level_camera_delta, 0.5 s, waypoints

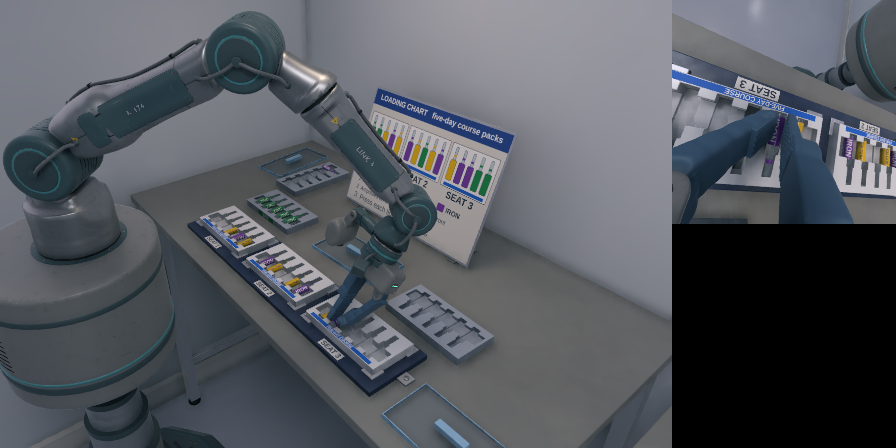R -1 674 783, -53 84 -14, -58 -23 78, 10. Base. Camera 718, 0 52 86, 100 1 0

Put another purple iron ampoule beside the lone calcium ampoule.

R499505501501500499515 B500500500
